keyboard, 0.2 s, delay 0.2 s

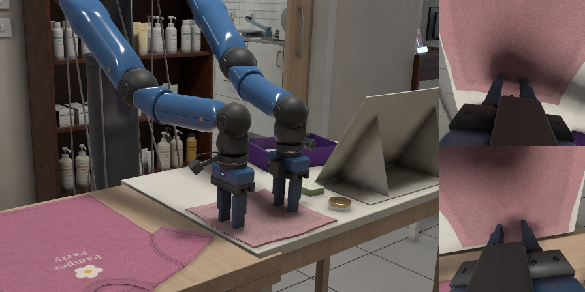R 36 476 1152, 0 100 0, 60 0 -80, 39. L 168 476 1253, 0 100 0, -60 0 80, 38. Base. Camera 1272, 0 26 97, 100 -2 0

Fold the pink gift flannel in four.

R> d1 f1 L> z3
